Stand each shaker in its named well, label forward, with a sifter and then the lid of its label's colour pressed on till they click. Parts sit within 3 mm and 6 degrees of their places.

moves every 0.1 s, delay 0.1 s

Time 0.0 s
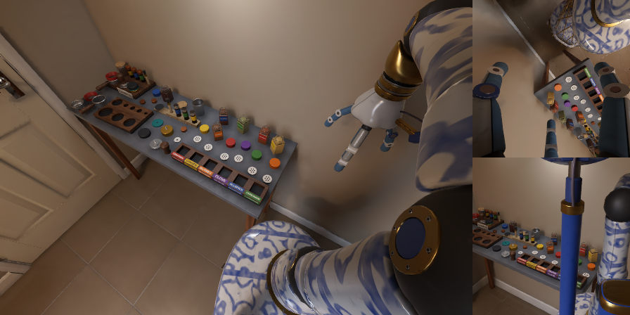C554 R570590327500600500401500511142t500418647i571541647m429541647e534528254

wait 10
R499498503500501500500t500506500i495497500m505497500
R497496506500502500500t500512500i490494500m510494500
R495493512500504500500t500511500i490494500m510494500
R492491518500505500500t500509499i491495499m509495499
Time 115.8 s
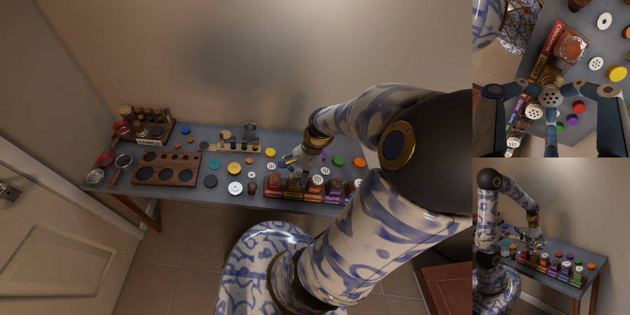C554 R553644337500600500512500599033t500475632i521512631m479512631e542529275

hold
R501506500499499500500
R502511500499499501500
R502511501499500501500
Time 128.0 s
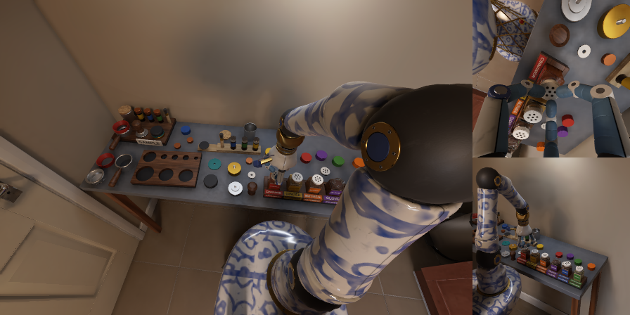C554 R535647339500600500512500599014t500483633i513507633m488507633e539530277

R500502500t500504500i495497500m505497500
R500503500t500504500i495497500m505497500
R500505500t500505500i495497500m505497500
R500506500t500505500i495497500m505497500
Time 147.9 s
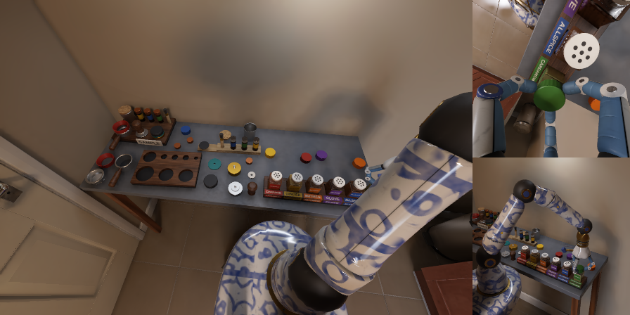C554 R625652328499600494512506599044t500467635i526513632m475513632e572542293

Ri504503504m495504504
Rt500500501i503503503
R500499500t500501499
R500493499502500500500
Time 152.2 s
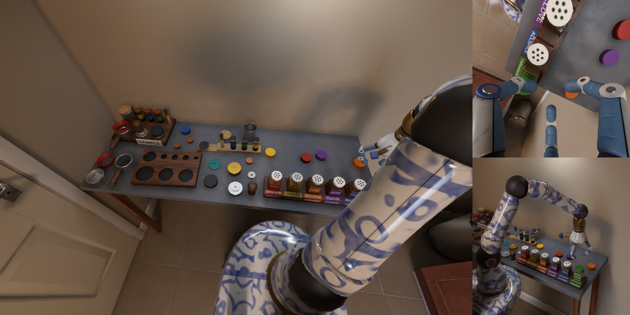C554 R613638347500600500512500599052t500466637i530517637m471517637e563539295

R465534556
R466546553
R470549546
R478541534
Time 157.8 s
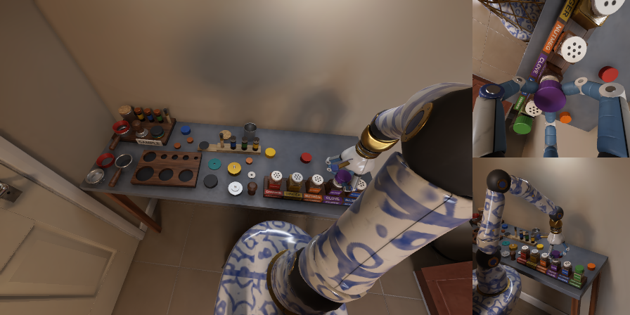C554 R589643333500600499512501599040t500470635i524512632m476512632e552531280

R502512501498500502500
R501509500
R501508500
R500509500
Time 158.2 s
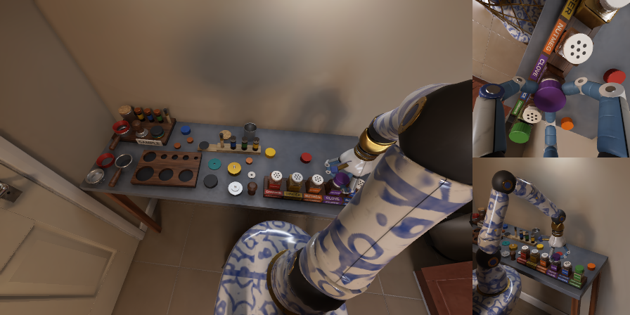C554 R590648333498600497512503599040t500470635i524512632m476512632e554533284

R500509500
R500508500
R500506500
R500505500t500503497i494499498m506498497
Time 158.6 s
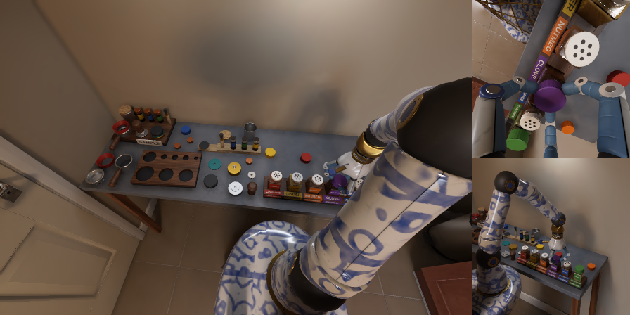C554 R590651333498600497511503599040t500470635i524512632m476512632e555534286

R500502500t500501500i498500500m502499500
Rt500499500i501500500m499500500
Rt500498501i501501500m499501501
R500500500t500498500i501501500m499501500
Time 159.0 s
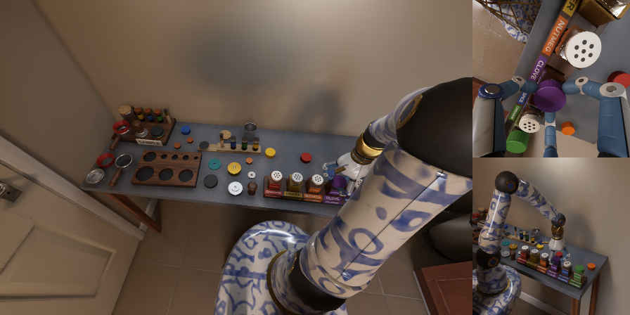C554 R590652333498600497511503599043t500468635i526512632m475512632e555534286

Rt500497500i502501500m498502500
Rt500496502i504503503m495503503
Rt500497501i504504503m495504503
Rt500499500i503503503m497503503
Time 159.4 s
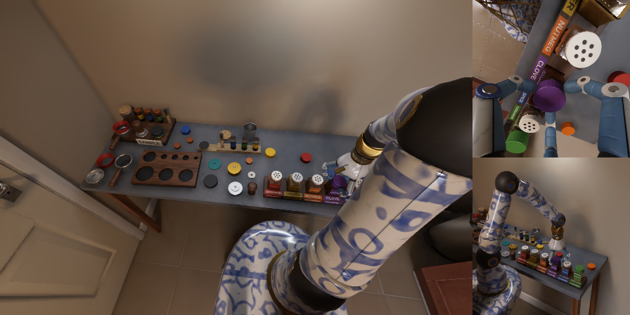C554 R590652333498600497512503599052t500464636i529515634m471515635e555534286

R499496499501500500500t500501499
R498487498502500498500i501501501
R498483498503500498500
R499487499t500500501
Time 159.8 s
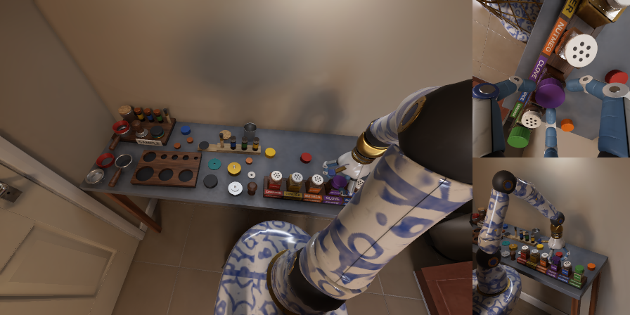C554 R589647332500600500512500599053t500465635i530517636m470517636e553532282

R501493501t500506497i495498497m504498497
Rt500505497
R500498500m504498497
Rt500501499i497499499m503498499
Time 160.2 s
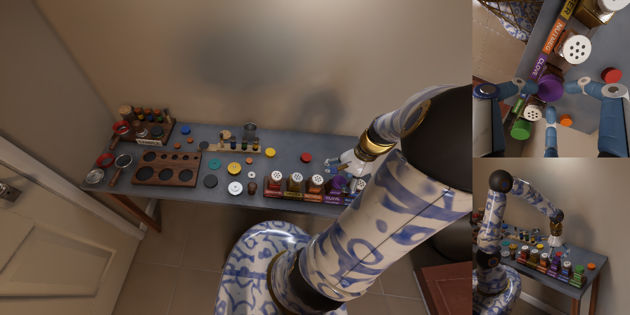C554 R589645332500600500512500599044t500470633i526515633m473515633e552531281

Ri495497500m505497500
Rt500501500i495497500
Rt500502500i495497500m505498500
Rt500504500i495497499m505498499
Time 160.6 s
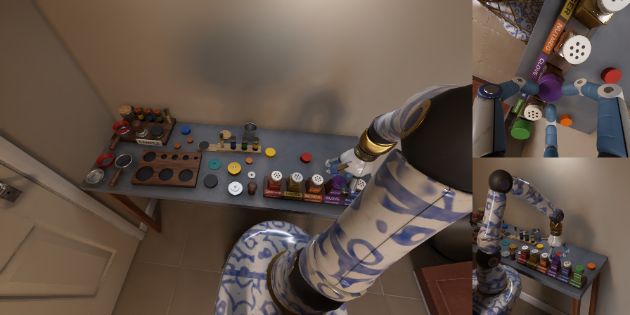C554 R589645332500600500511500599036t500471633i521512633m478512633e552531281

Rt500506500i495497500m505497500
Ri495497500m504497500
Rt500504500i496497500m504497500
Rt500504500i495497500m505497500
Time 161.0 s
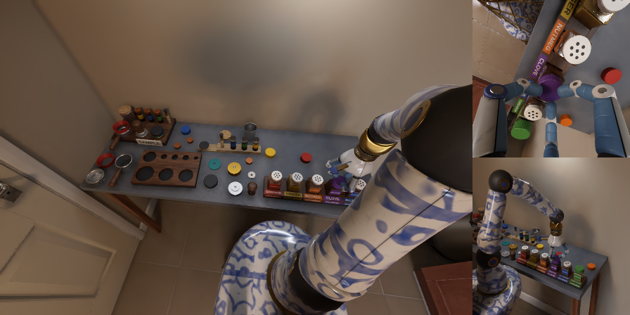C554 R589645332500600500511500599024t500477633i515509633m484509633e552531281

R500501500t500504500i495497500m505498500
Rt500505500i495497500m505498500
R500502500t500505500i495497500m505497500
R500503500t500505500i495497500m505497500
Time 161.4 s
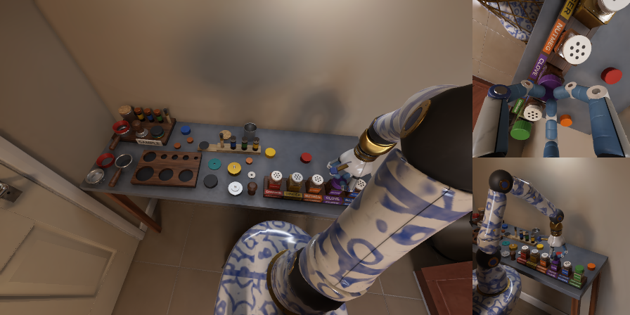C554 R589646333500600500511500599009t500484633i509505633m490506633e552532281

R500504500t500505500i495497500m505497500
R500506500t500505500i495497500m505497500
R500508501t500505499i497498499m504497499
R500510501t500505500
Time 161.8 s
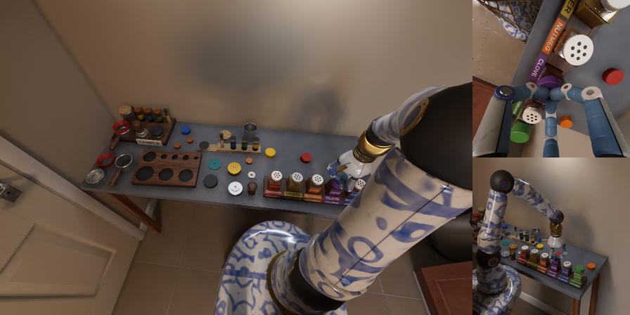C554 R589648333500600501511499599001t500489633i506502633m493503633e553532282

R500513500t500505500
R500514500
R501515501499500500500
hold
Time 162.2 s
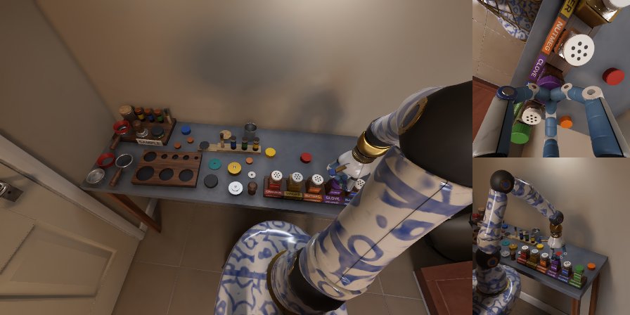C554 R590648333500600500511500599000t500491632i506503632m493504632e553532284

hold
R500510501m500501501
R501504501t500501501
R505494504t500494503i504503503m494504503
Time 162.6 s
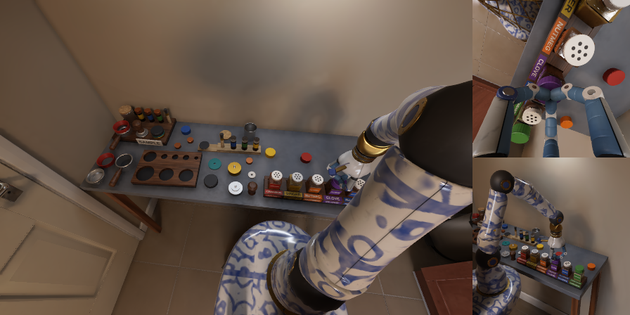C554 R590648333500600500511500599000t500491632i506503632m493504632e553532283

R512483510t500483505i516510505m484509505
R522474518t500476504i523514504m478513504
R532474526t500480502i520512502
R541487534
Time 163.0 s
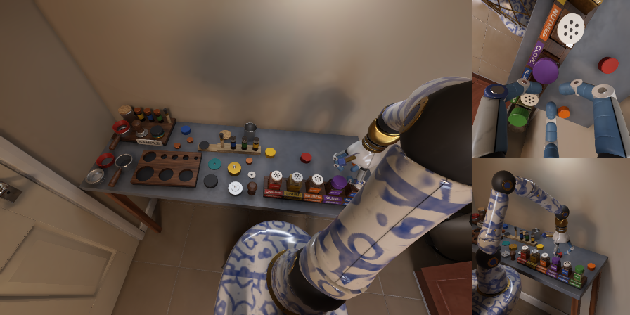C554 R599639340500600500512500599046t500468637i526515637m473515637e555533285

R547503539
R548523540t500500499m498501500
R549539541
R545547537
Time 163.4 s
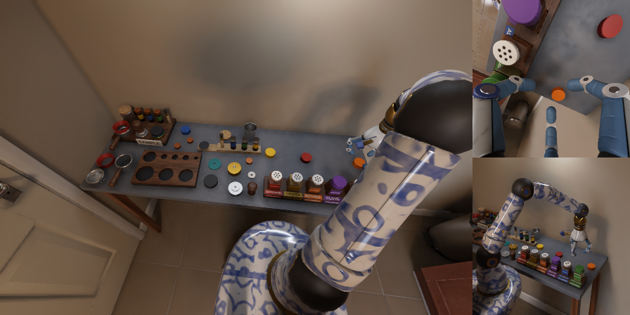C554 R619647357499600499511501599055t500465636i531518637m469518637e570547304

R538547532t500499501
R526536522
R517524514
R508512507
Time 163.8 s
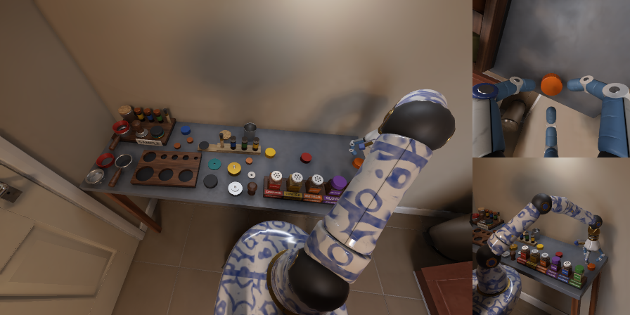C554 R631662367499600499511501599056t500464637i531518637m469518637e581563314

hold
R500501500
hold
hold
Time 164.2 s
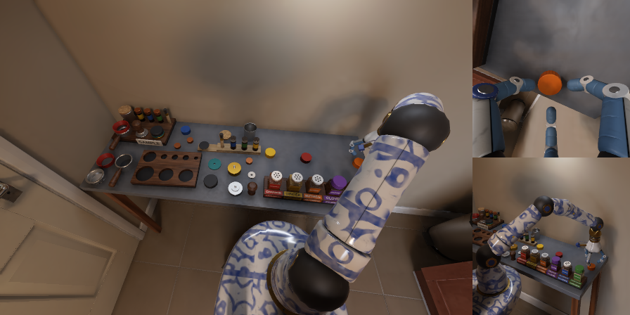C554 R632664368500600500511500599056t500464637i531518637m469518637e581564315

hold
R499504499
R499509499
R500516500
R500521500
